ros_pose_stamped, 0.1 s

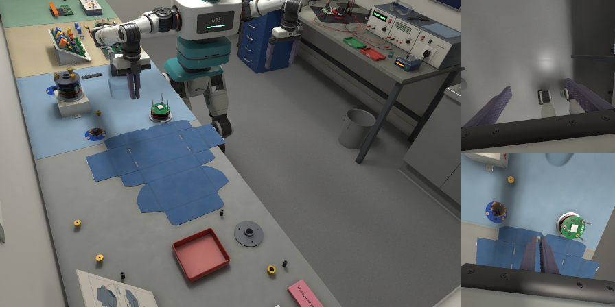R 413 -506 166, 0 -1 -100, -7 100 -1, 10. L 491 155 235, 0 0 -100, 0 -100 0, 128. Base. Camera 1548 -826 948, -59 44 -68, 50 86 11
right_pose: {position: {x: 0.4131, y: -0.5058, z: 0.1660}, orientation: {x: 0.037, y: -0.999, z: 0.006, w: 0.000}}
right_gripper: {position: 0.0096}
left_pose: {position: {x: 0.4905, y: 0.1552, z: 0.2351}, orientation: {x: 1.000, y: 0.000, z: 0.000, w: 0.000}}
left_gripper: {position: 0.1280}
base: {forward: 0.0000, left: 0.0000, turn_left: 0.000}

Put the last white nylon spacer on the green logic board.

right_pose: {position: {x: 0.4154, y: -0.4530, z: 0.1632}, orientation: {x: 0.084, y: -0.996, z: 0.001, w: -0.001}}
right_gripper: {position: 0.0000}
left_pose: {position: {x: 0.4906, y: 0.1553, z: 0.2346}, orientation: {x: 1.000, y: 0.001, z: 0.000, w: 0.000}}
